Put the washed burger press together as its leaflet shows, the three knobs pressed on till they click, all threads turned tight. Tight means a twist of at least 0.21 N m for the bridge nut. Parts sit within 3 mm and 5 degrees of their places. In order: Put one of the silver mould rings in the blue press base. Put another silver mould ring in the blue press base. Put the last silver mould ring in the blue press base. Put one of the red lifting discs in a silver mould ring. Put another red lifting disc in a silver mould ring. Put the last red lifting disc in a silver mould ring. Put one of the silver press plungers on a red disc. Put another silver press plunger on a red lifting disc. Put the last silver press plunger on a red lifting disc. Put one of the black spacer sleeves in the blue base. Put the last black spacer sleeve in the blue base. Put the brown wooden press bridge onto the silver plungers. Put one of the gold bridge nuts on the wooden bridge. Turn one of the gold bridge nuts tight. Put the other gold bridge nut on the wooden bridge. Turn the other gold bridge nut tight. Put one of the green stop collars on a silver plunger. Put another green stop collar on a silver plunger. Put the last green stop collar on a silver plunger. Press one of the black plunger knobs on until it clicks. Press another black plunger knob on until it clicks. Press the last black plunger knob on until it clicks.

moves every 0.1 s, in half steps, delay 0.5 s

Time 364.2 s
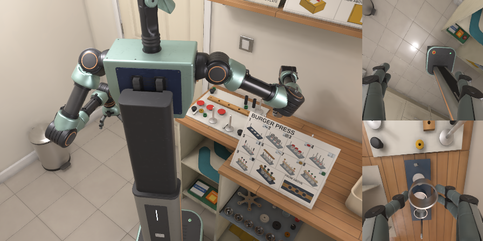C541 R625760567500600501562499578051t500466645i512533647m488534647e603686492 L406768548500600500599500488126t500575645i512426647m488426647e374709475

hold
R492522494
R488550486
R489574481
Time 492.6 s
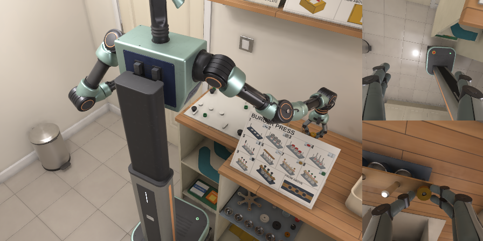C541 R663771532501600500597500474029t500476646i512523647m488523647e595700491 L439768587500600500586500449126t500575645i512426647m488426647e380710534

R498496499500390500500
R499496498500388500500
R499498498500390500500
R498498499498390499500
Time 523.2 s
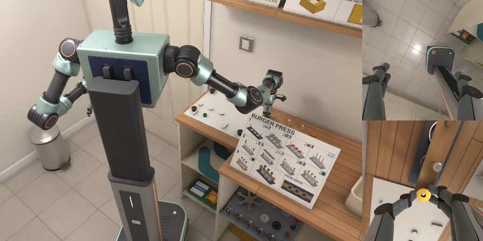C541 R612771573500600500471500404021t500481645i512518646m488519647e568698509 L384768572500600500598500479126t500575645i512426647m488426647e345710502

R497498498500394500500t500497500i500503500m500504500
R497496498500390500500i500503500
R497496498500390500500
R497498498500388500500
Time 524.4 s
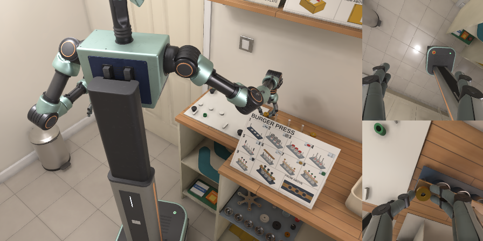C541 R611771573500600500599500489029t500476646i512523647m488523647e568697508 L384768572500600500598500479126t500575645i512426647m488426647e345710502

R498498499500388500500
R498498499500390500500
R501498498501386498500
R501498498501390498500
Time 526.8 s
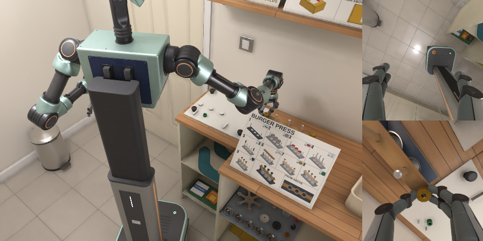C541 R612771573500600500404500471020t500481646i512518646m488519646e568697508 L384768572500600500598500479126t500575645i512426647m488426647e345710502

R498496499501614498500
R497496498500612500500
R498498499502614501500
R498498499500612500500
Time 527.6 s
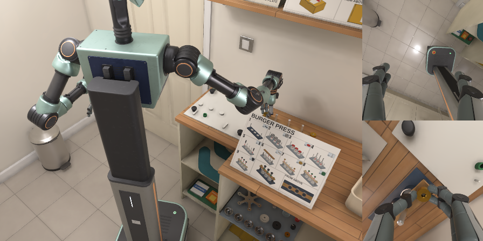C541 R612771572500600500493500600020t500481646i512518646m488519647e568697508 L384768572500600500598500479126t500575645i512426647m488426647e345710502

R499496497500610500500
R499498497500610500500
R499498497500612500500
R499496497500614500500
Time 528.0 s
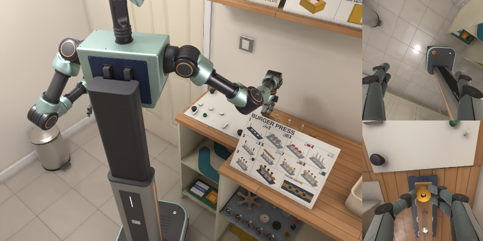C541 R611771573500600500562500578020t500481646i512518646m488519647e568697507 L384768572500600500598500479126t500575645i512426647m488426647e345710502

R499498497500612500500
R499498497501614498500
R499496497501614498500
R499496497500612500500
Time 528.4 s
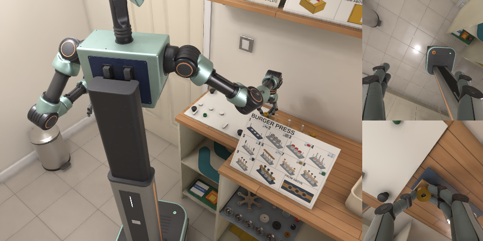C541 R611771573500600500600500494020t500481646i512518646m488519647e568697508 L384768572500600500598500479126t500575645i512426647m488426647e345710502

R499498497500612500500
R499498497500612500500
R499496497500592500500
R498496496500544500500
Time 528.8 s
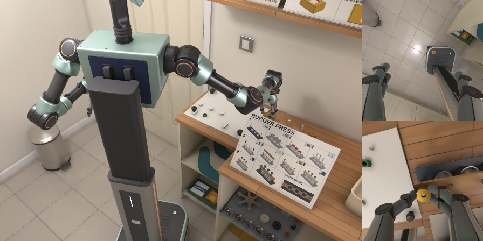C541 R612771573500600500561500421020t500481646i512518646m488519647e568698508 L384768572500600500598500479126t500575645i512426647m488426647e345710502

hold
hold
R498496496500500500500
Rt500508497i500495498m500495498
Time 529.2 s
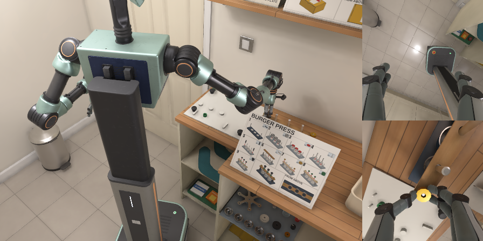C541 R612771573500600500483500401020t500481646i512518646m488519647e568698509 L384768572500600500598500479126t500575645i512426647m488426647e345710502

R497496498501496498500t500501500i500499500m500499500
R497496498501474498500t500499500i500501500m500501500
R497498498500432500500t500498500i500503500m500503500
R497498498500400500500t500497500i500504500m500504500
R497498498500390500500
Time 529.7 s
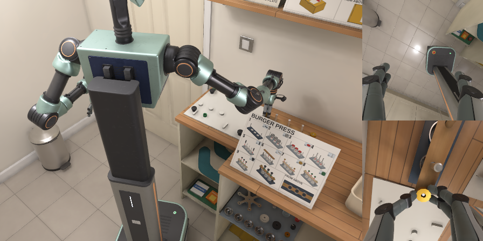C541 R612771573500600500472500404020t500481646i512518646m488519647e568698509 L384768572500600500598500479126t500575645i512426647m488426647e345710502

R497496498500388500500t500498499i500502500
R497498498500388500500
R497498498500390500500
R497498498500388500500
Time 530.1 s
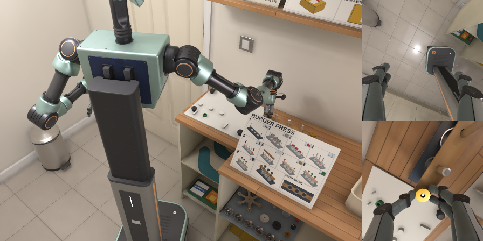C541 R612771573500600500506500400026t500478646i512520647m488521647e568698508 L384768572500600500598500479126t500575645i512426647m488426647e345710502

R497498498500388500500
R499496497500388500500
R499496497500388500500
R498498496500388500500
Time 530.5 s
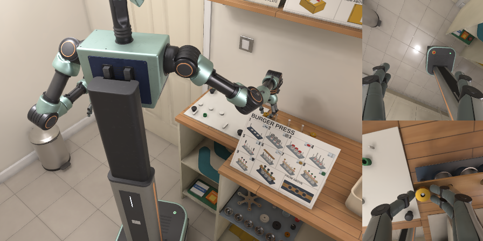C541 R612771573500600500571500430030t500476645i512523647m488523647e568697508 L384768572500600500598500479126t500575645i512426647m488426647e345710502

R498498496500390500500
R499498497500390500500
R499498497501388498500
R498498499501390498500
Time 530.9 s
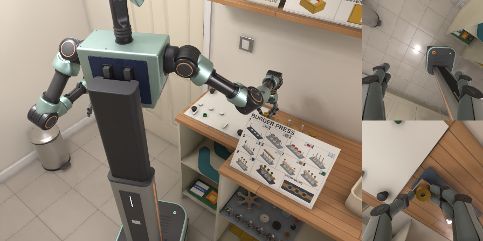C541 R612771573500600500598500518031t500475645i512523647m488523647e568697508 L384768572500600500598500479126t500575645i512426647m488426647e345710502

R498496499498390499500
R500496500498388499500
R500498500500390500500
R498498499500388500500
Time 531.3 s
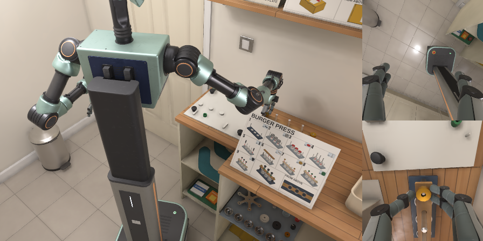C541 R612771572500600500560500580031t500475645i512523647m488523647e568697508 L384768572500600500598500479126t500575645i512426647m488426647e345710502

R498498499500390500500
R499498497500390500500
R498498499500390500500
R500496500498388499500
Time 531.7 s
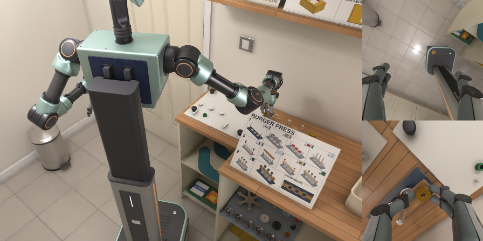C541 R612771572500600500470500595031t500475645i512523647m488523647e568697508 L384768572500600500598500479126t500575645i512426647m488426647e345710502

R499496502498390499500
R497498501500388500500t500504500i500495500m500495500
R497498501500388500500
R498496499500402500500t500504500i500495500m500495500
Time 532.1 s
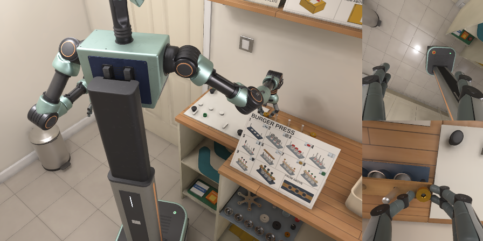C541 R612771572500600500408500540031t500475645i512523647m488523647e568697508 L384768572500600500598500479126t500575645i512426647m488426647e345710502

R498496499500442500500t500499500i500499500m500499500
R499498497501490498500t500504499i500496499m500496499
R499498497501548498500t500509496i500493497m500493497
R499498497500592500500t500513495i500490496m500490496
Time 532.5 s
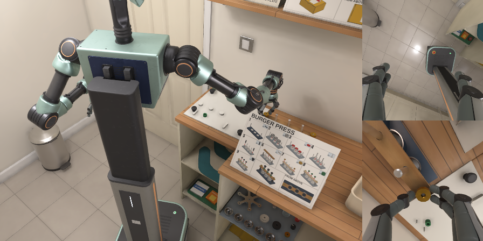C541 R612771573500600500409500458027t500477645i512521647m488522647e568698508 L384768572500600500598500479126t500575645i512426647m488426647e345710502

R499498497500610500500t500512496
R499496497500612500500m500490497
R499496497500614500500
R499496497501610498500
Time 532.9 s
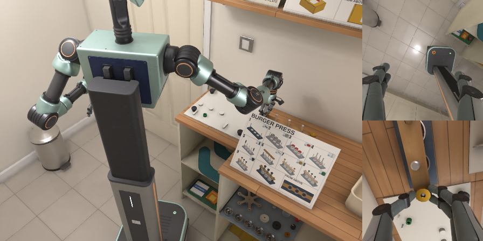C541 R612771573500600500425500434023t500479645i512518647m488519647e568698508 L384768572500600500598500479126t500575645i512426647m488426647e345710502

R498496499501612498500
R499496497502614501500
R499498497502610501500
R498498499500612500500
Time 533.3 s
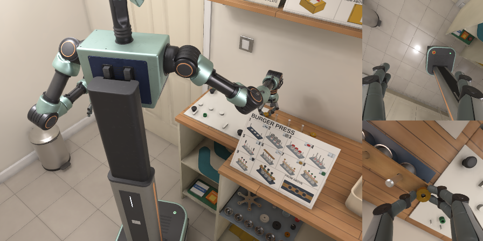C541 R612771573500600500401500511021t500480645i512518646m488519646e568698508 L384768572500600500598500479126t500575645i512426647m488426647e345710502

R497496498500612500500
R498496499500612500500
R499498497500612500500
R499498497500612500500
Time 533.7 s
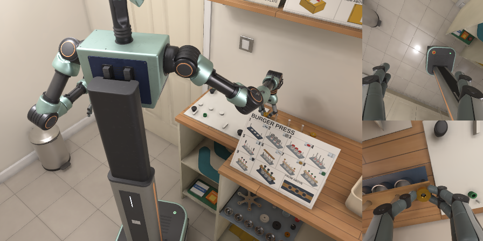C541 R612771572500600500442499581021t500481645i512518646m488519646e568697508 L384768572500600500598500479126t500575645i512426647m488426647e345710502

R499496497500612500500
R498498499500612500500
R499498497500612500500
R499496497500610500500
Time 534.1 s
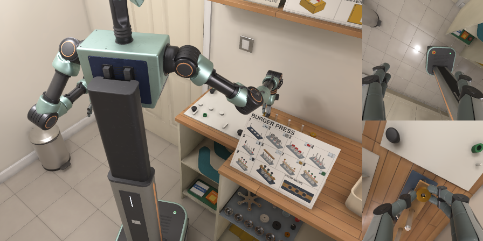C541 R612771573500600500523500597021t500480645i512518646m488518646e568697508 L384768572500600500598500479126t500575645i512426647m488426647e345710502

R499498497500610500500
R499498497501612498500
R499496497501612498500
R499498497500614500500
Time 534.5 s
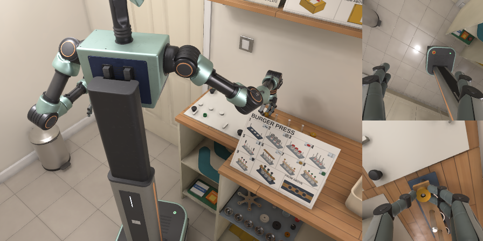C541 R612771573500600500588500547021t500480645i512518646m488518646e568698508 L384768572500600500598500479126t500575645i512426647m488426647e345710502

R499498497500614500500
R499496497500610500500
R499498497500612500500
R499498497500610500500
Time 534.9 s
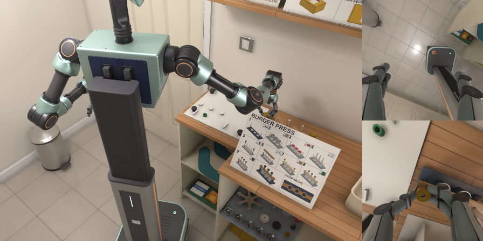C541 R612771573500600500594500466021t500480645i512517646m488518646e568698508 L384768572500600500598500479126t500575645i512426647m488426647e345710502

R499496497500608500500
R498496499500576500500
R497498498500530500500
hold
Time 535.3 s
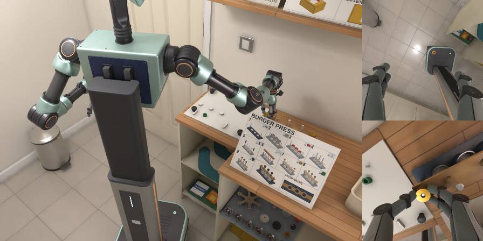C541 R612772573500600500535500406021t500480645i512517646m488518646e568698508 L384768572500600500598500479126t500575645i512426647m488426647e345710502

hold
R498496499500498500500t500507498i500495499m500494498
R497496498500488500500t500501500i500499500m500499500
R497498498501450498500t500499500i500501500m500501500
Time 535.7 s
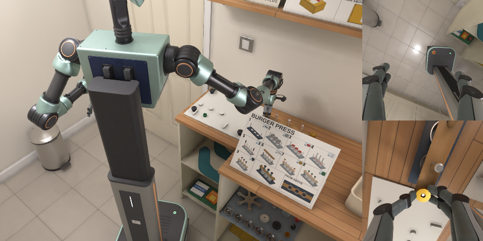C541 R612772573500600500472500404021t500480645i512517646m488518646e568698509 L384768572500600500598500479126t500575645i512426647m488426647e345710502

R497498498501410498500t500498500i500502500m500503500
R497496498500392500500t500498500i500502500
R497496498500390500500
R498498499500390500500
R497498498500390500500i500502500m500502500
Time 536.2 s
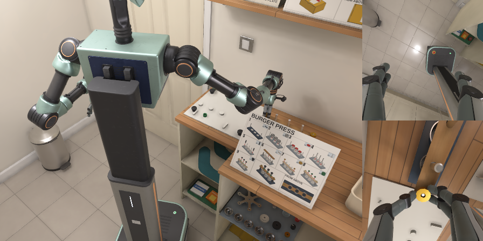C541 R612771573500600500475500403022t500479645i512518646m488518646e568698509 L384768572500600500598500479126t500575645i512426647m488426647e345710502

R497498498500388500500
R498498496500388500500
R498498496500388500500t500499500i500501500
R499496497500390500500i500501500
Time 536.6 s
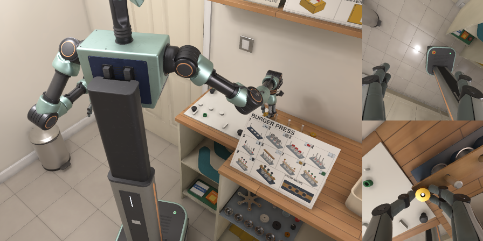C541 R612771573500600500549500413027t500477645i512520646m488521647e568698508 L384768572500600500598500479126t500575645i512426647m488426647e345710502

R498496499500390500500
R498498499500388500500
R498498496500388500500
R499498497501388498500
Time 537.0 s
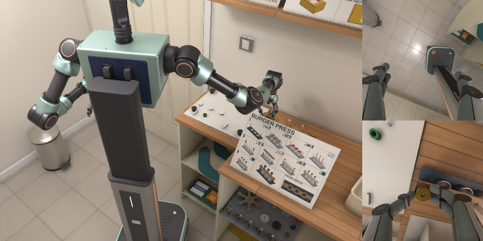C541 R612772573500600500598500478029t500477645i512522646m488523647e568698508 L384768572500600500598500479126t500575645i512426647m488426647e345710502

R499498497501388498500
R499498497500390500500
R498496499498390499500
R498498499498390499500
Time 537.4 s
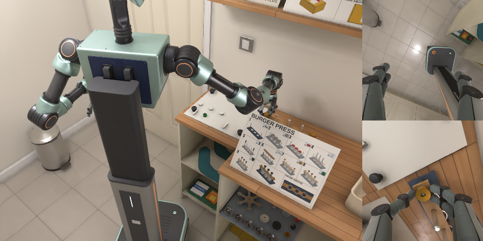C541 R612771573500600500581500558030t500476645i512523646m488523647e568698508 L384768572500600500598500479126t500575645i512426647m488426647e345710502

R498498499500386500500
R500498500500390500500
R500498500500388500500
R498498499500388500500
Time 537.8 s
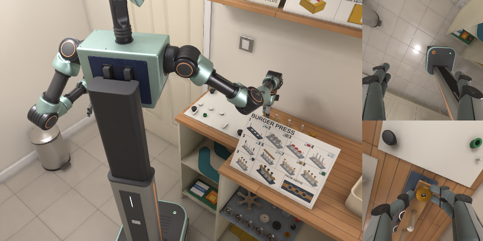C541 R612772572500600501509499600030t500476645i512523646m488523647e568697507 L384768572500600500598500479126t500575645i512426647m488426647e345710502

R498496499500390500500
R498496499500388500500
R497496501500390500500t500502500i500498500m500498500
R497498501501390498500t500505500i500495500m500495500
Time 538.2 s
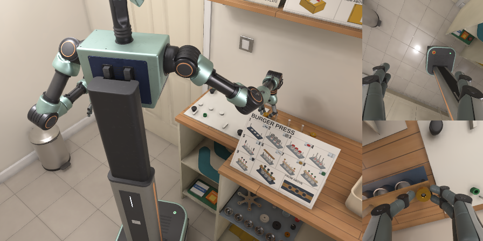C541 R612772573500600500432500573030t500476645i512523646m488523647e568697508 L384768572500600500598500479126t500575645i512426647m488426647e345710502

R497498501501388498500
R498498499498420499500t500505500i500495500m500495500
R498498499500470500500t500501500i500499500m500499500
R498496499500526500500t500506498i500496499m500496499
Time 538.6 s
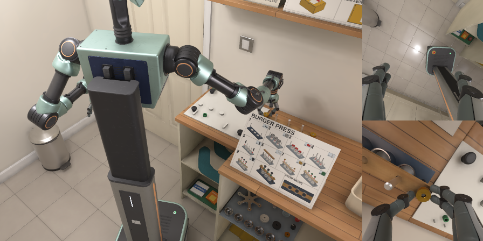C541 R612771573500600500400500508030t500476645i512523646m488523647e568697508 L384768572500600500598500479126t500575645i512426647m488426647e345710502

R499496497500578500500t500511496i500493497m500492497
R499498497500604500500t500514494i500491496m500489496
R499498497500612500500i500491497
R498496496501612498500t500513495i500490497m500489496
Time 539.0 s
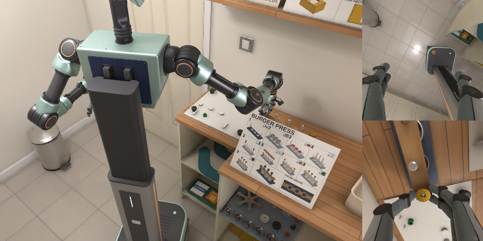C541 R612772573500600500428500431024t500479646i512519647m488520647e568698509 L384768572500600500598500479126t500575645i512426647m488426647e345710502

R498496496501612498500
R498496496500610500500
R498496496500614500500
R498496496500612500500
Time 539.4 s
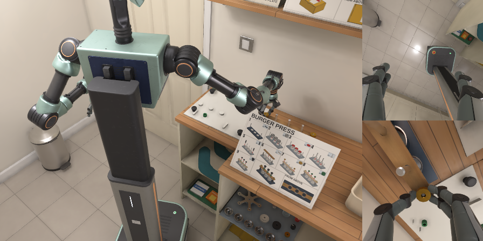C541 R612772573500600500408500460022t500480646i512518646m488519647e568698509 L384768572500600500598500479126t500575645i512426647m488426647e345710502

R497496498500612500500
R497496498500614500500
R497496498500612500500
R497496498501612498500
